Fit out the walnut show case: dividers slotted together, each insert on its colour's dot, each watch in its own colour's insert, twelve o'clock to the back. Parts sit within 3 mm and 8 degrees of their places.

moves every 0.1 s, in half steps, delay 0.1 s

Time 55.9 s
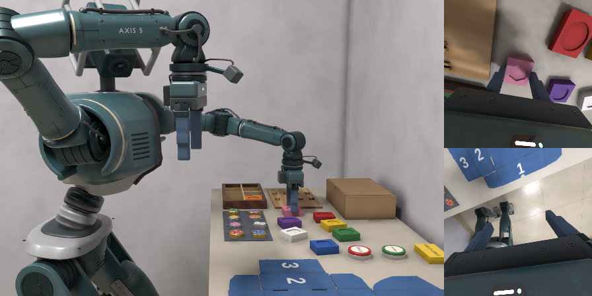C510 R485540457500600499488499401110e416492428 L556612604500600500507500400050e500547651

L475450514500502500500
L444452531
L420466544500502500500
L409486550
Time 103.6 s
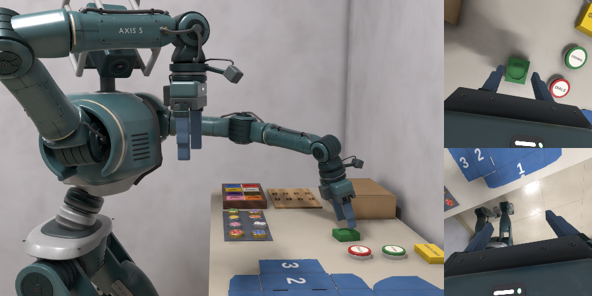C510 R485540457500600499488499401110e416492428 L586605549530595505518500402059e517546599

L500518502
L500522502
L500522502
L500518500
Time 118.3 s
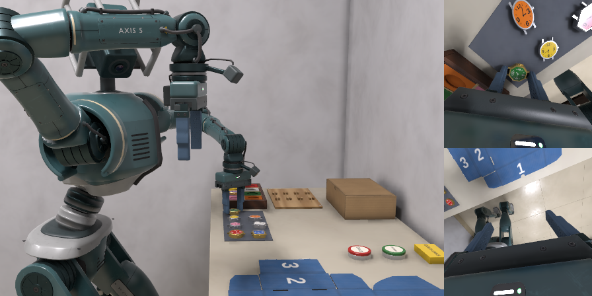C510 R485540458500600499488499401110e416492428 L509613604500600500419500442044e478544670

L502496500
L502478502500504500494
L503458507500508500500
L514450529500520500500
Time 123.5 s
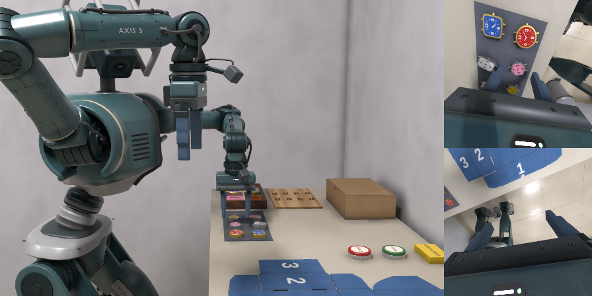C510 R485540458500600499488499401110e416492429 L510607569500600500400500498057e506543643

L502502502500490500500
L502502500500486500500
L500504500500484500500
L498504500500480500500
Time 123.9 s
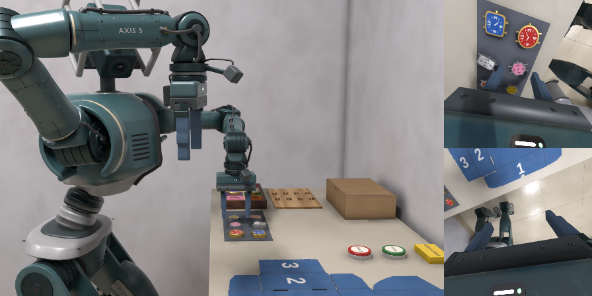C510 R485540458500600499488499401110e416492429 L511607569500600500400500491057e506543643

L498504502500476500500
L500506502500474500500
L500506502500474500500
L500506500500476500500
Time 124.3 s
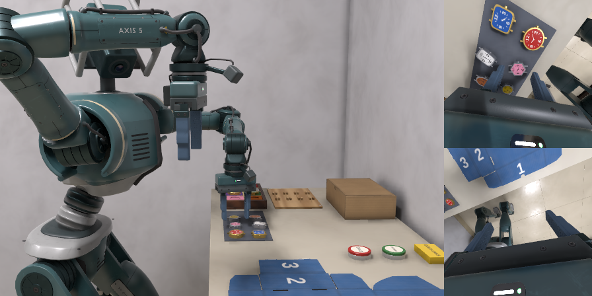C510 R485540458500600499488499401110e416492429 L510608569500600500403500475057e505544643

L500508500500478500500e500500502
L500514500500484500500e500502500
L500518500500490500500e500508498
L500518500e500508498
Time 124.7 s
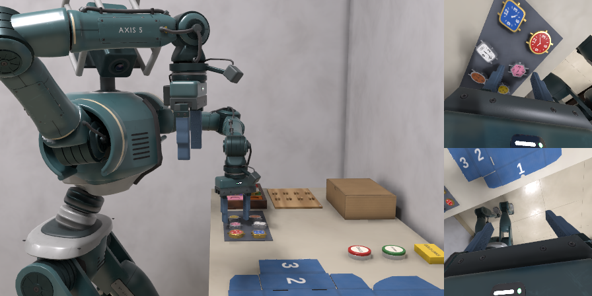C510 R485540457500600499488499401110e416492428 L510611569500600500409500459057e505545643

L500514500
L500508500
hold
hold
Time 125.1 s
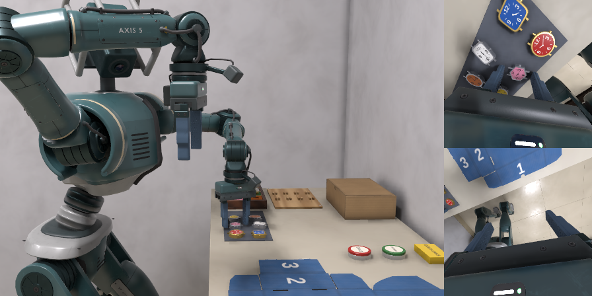C510 R485540457500600499488499401110e416492428 L510613569500600500409500458057e505546643

L500500500500500500486
hold
hold
hold
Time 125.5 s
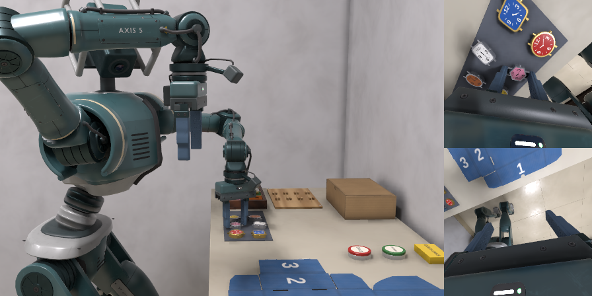C510 R485540458500600499488499401110e416492428 L510613569500600500409500458044e505546643

L500496502
L501478504500504500500
L502460512500508500500
L501456543500512500500
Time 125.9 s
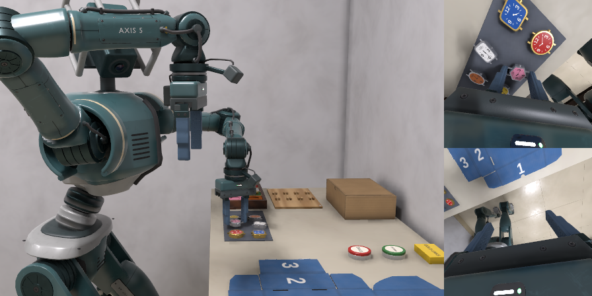C510 R485540457500600499488499401110e416492428 L510609571500600500408500461044e504544645

L501462571500516500500
L501478591500518500500
L504492598500520500500
L504500602502520500500
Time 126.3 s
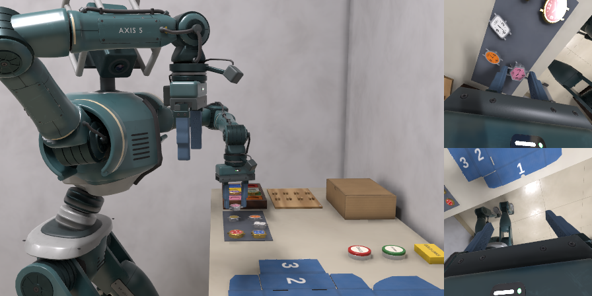C510 R485540458500600499488499401110e416492428 L511604589500600499404500473044e491541661

L502500602502520500500
L502500600500520500500
L504500600500520500500
L504500598502518500500
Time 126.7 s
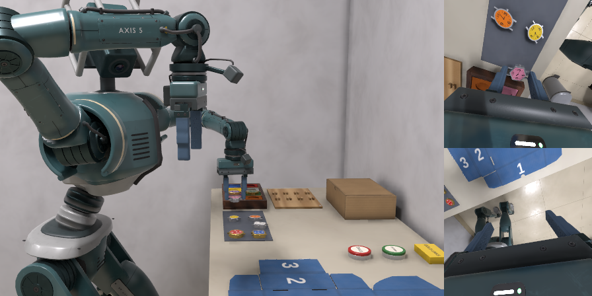C510 R485540457500600499488499401110e416492428 L511604609500600499401500486044e475541672

L504502590502516500500
L501506567502514500500
L501508543500510500500
L501506520
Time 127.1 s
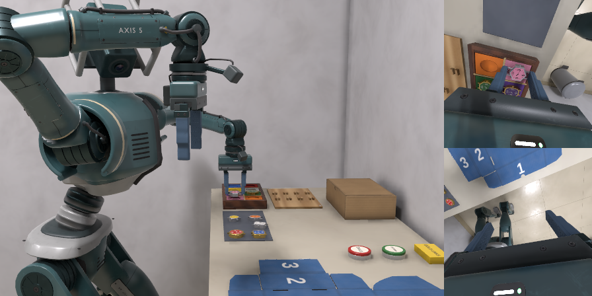C510 R485540458500600499488499401110e416492428 L511605627500600500400500498044e458540678

hold
L502500500502500500500
hold
hold
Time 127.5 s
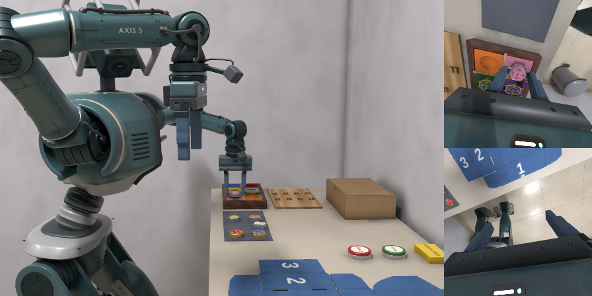C510 R485540457500600499488499401110e416492428 L512605628499600501400499499044e458540678

hold
L501506496
L501514494
L500516498500498500500
L500512500
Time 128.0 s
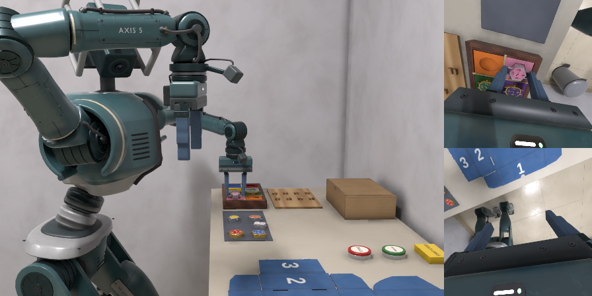C510 R485540457500600499488499401110e416492428 L512606627499600501400499499044e459541678

L500506500
hold
hold
L500502500500500500509
hold
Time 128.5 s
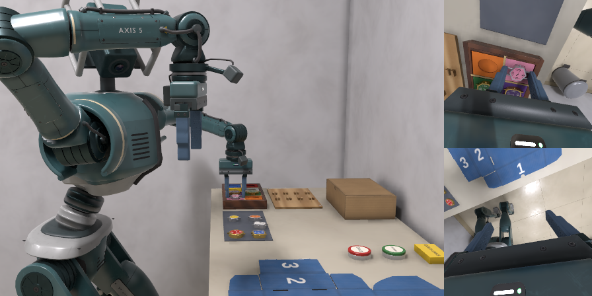C510 R485540457500600499488499401110e416492428 L512608627499600501400499498044e459541678

hold
hold
L500488500
L500470498
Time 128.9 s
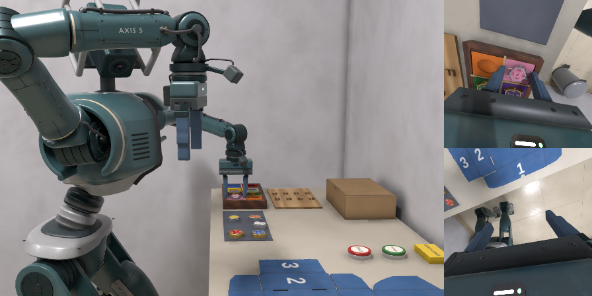C510 R485540457500600499488499401110e416492428 L512608627499600501400499498053e459541678

L507466479500502500500
L519478446500506500497
Re500502500 L527490419500508500500e584494469
L531496410500510500500
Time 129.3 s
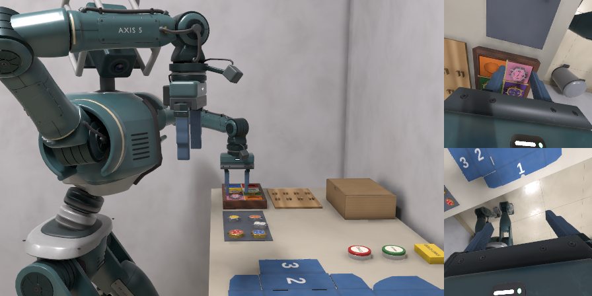C510 R485540458500600499488499401110e416492428 L514602621499600501400499500050e464541676

L531498410500510500500
L531502410498510500500
L531504412498508500500
L528506415498508498500
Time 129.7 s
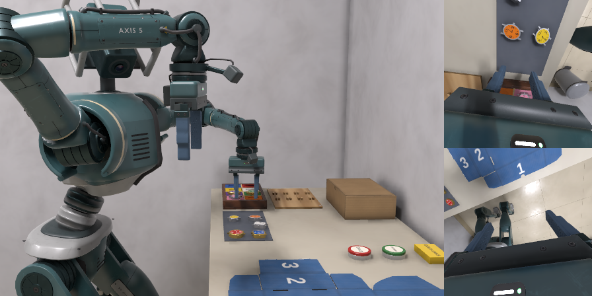C510 R485540458500600499488499401110e416492429 L521602602499600501400499507050e484540666

L521514433498506498500
L513522460498504500500e532506467
L507522483e515504482
L503510494500502500500e505498497
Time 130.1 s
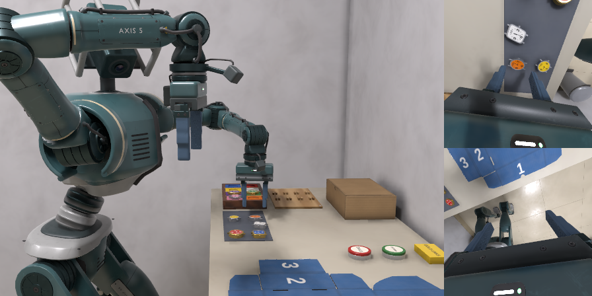C510 R485540457500600499488499401110e416492428 L526605587500600500401500512050e496541655

hold
L500500500
hold
hold
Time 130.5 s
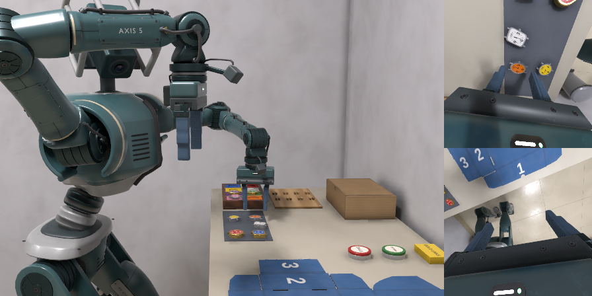C510 R485540458500600499488499401110e416492429 L526607587500600500401500513050e497541655

L500510500
L500520502
L500524502
L498524502
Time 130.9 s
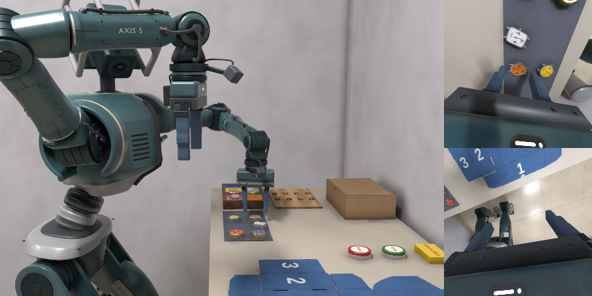C510 R485540458500600499488499401110e416492429 L526610587500600500401500512050e497543655

L498520500
L500514500
hold
L500502500
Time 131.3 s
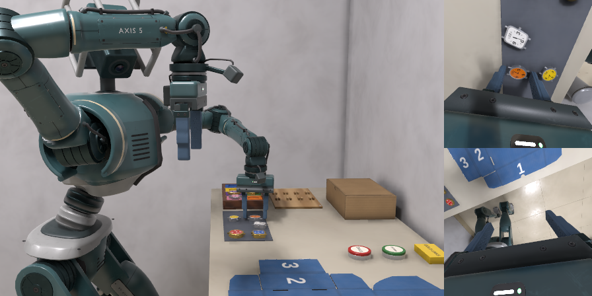C510 R485540458500600499488499401110e416492429 L526613587500600500401500512050e497544654

L500500498500500498490
hold
L500500500
hold
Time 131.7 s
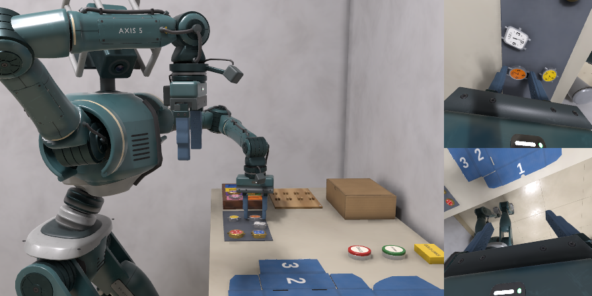C510 R485540457500600499488499401110e416492429 L526613587501600500401500513044e497544654

L500496502
L499480504500500500494
L500464510500498500500
L502458535500496502500
L505460559500492502500
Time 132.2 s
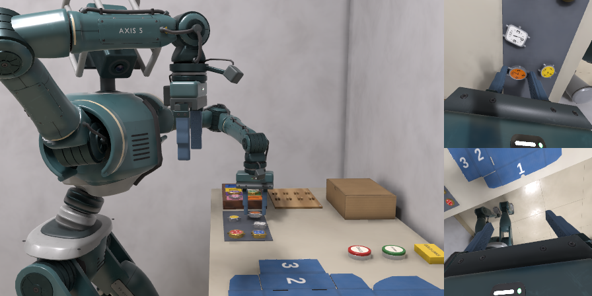C510 R485540457500600499488499401110e416492429 L526608589500600500401500512044e494542657

L503476580500492500500
L504492590500492500500
L505498592500492500500
L505500592502492500500
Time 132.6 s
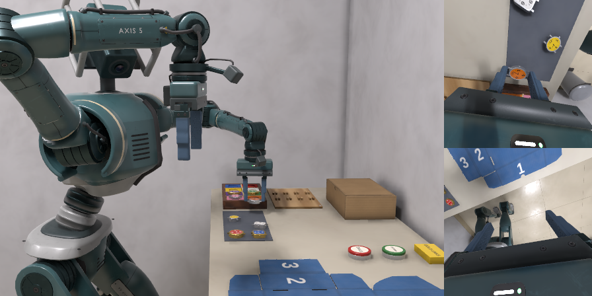C510 R485540458500600499488499401110e416492428 L527604607500600500400500505044e481541668

L504500588502492500500
L503500580500492500500
L503506557500494500500
L502510535
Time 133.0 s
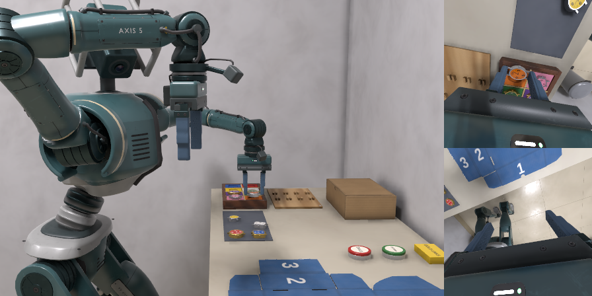C510 R485540458500600499488499401110e416492428 L527604623500600500400500500044e472541673

L501506516
hold
hold
hold
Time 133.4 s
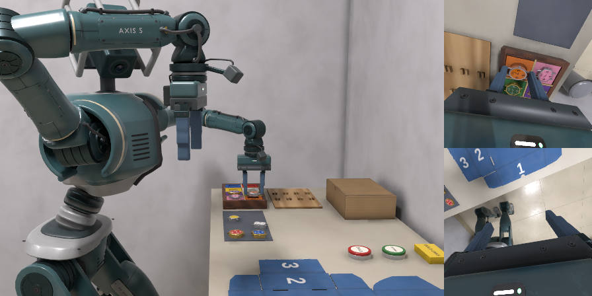C510 R485540458500600499488499401110e416492428 L527605628500600500400500499044e470541674

hold
L498508498
L499516496500498500500
L499516496
L500512500
hold
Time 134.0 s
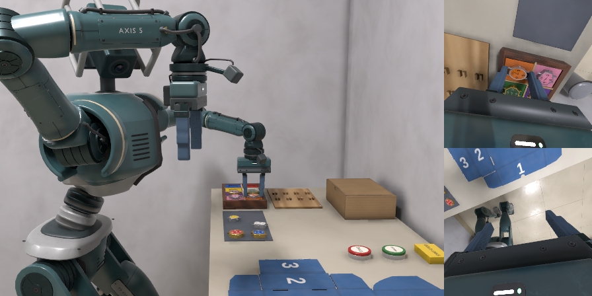C510 R485540458500600499488499401110e416492429 L527607627500600500400500498044e470542674

hold
L500502500500500500510
L500502500500500500506e504492501
hold
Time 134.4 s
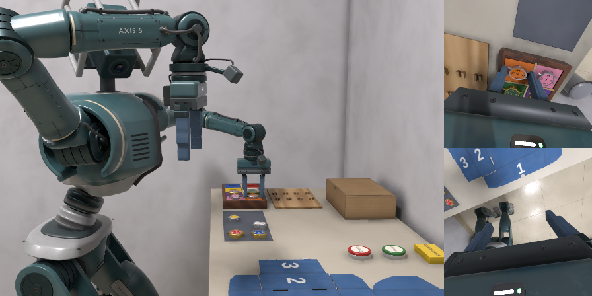C510 R485540457500600499488499401110e416492429 L527608627500600500400500498050e470541674

hold
L500496500500500500497
L500480498
L495464491500504500500
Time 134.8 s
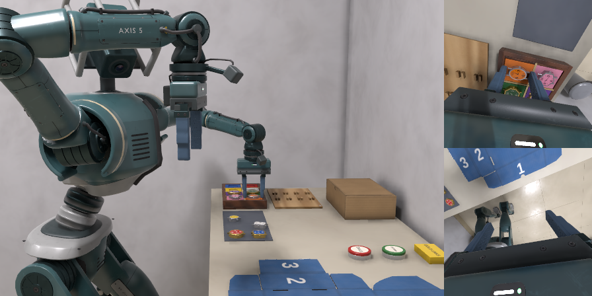C510 R485540457500600499488499401110e416492428 L527608627500600500400500498047e470541674

L482470461500514500500
L469486428500524500500
L463496413500530500500
L462500411500532500500
